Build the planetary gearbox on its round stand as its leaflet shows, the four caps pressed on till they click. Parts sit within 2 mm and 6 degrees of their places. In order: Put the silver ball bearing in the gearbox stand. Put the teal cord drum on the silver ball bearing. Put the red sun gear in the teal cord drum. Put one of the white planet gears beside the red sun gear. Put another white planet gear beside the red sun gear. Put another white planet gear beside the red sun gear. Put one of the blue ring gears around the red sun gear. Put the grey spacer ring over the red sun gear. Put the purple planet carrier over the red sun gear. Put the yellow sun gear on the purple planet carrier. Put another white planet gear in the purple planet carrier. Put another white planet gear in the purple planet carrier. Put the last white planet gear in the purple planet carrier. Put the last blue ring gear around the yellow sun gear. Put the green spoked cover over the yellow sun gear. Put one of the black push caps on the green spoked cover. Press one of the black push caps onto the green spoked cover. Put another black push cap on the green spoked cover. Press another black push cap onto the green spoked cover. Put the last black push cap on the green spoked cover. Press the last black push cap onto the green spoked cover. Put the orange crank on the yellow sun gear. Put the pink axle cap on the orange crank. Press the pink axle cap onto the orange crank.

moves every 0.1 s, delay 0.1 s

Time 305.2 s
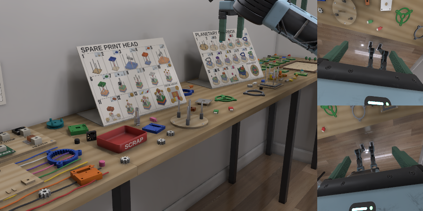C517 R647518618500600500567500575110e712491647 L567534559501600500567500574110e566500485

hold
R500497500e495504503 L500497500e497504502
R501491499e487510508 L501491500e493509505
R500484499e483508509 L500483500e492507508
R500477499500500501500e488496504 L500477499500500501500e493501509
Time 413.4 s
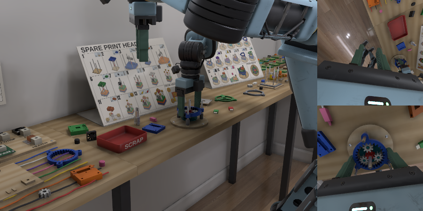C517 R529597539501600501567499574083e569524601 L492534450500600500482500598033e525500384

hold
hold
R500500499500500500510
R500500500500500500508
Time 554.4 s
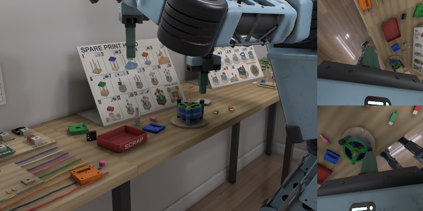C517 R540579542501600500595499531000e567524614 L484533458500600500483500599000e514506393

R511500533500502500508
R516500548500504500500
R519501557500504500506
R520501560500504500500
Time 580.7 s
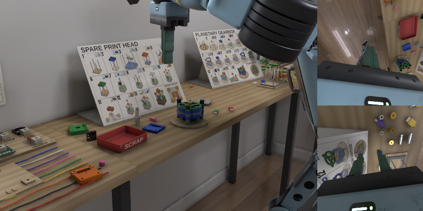C517 R644579708500600500581500441036e672507639 L506534440500600500468500595000e546507380

B502484485
B502477477
B503472472
B503469470
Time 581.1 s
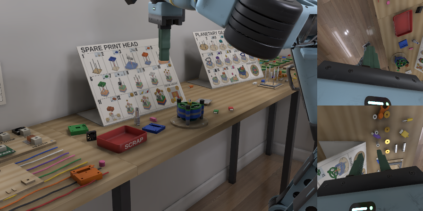C517 R656579715500600500577500437036e679507643 L504534453500600500473500596000e542507389

B503469471
B503472473
B502477478
B501484484
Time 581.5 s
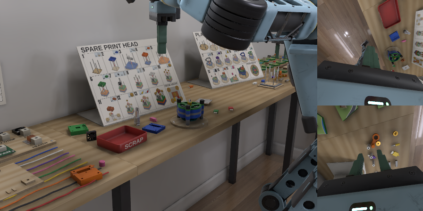C517 R677579724500600500572500430036e693507651 L503534477500600500482500598000e535507410

B501492492
hold
hold
hold
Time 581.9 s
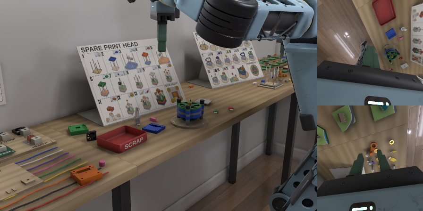C517 R682579726500600500570500429036e699507653 L503534483500600500484500599000e533507417

hold
hold
hold
hold
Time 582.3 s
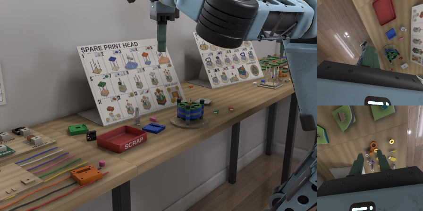C517 R682579726500600500570500429036e698507653 L503534482500600500484500599000e533507417

R501512499
R502525499
R502529500
R502526500500500499500
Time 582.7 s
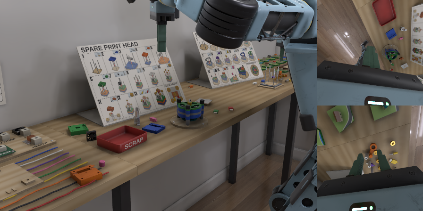C517 R683586726500600500570500429036e697508654 L503534482500600500484500599000e533507417

R502516499
hold
hold
hold
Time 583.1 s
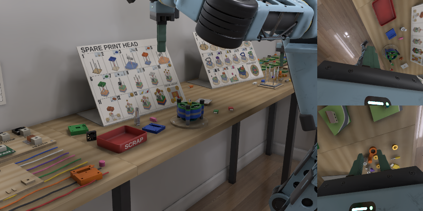C517 R683592726501600500570500429036e695509655 L503534482500600500484500599000e533507417

R500507496500501500500
R500515492500502500500
R501519493
R501519497
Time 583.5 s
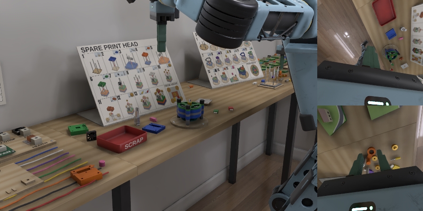C517 R683596723501600500569500428036e696509655 L503534482500600500484500599000e533507417

R500519500
R499519500
R500515500
R500509500
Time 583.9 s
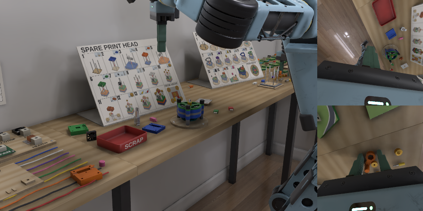C517 R684604723501600500569499428036e693511657 L503534482500600500484500599000e533507417

R500504500
hold
hold
R500503500500500500464
hold
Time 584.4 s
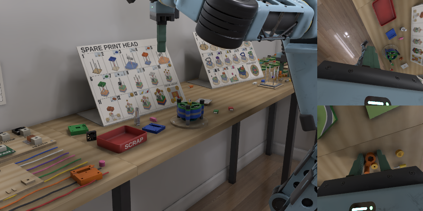C517 R684605723501600500569499428036e691511658 L503534482500600500484500599000e533507417

hold
hold
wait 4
R500502501
R501498502
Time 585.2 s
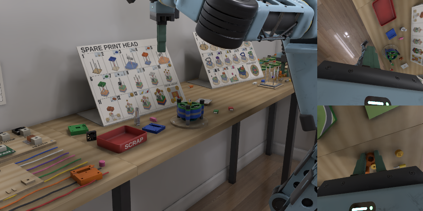C517 R684605723501600500569499427023e691511658 L503534482500600500484500599000e533507417

R501487502e510500494
R500473501
R498461498500503501500
R497453495500506501500
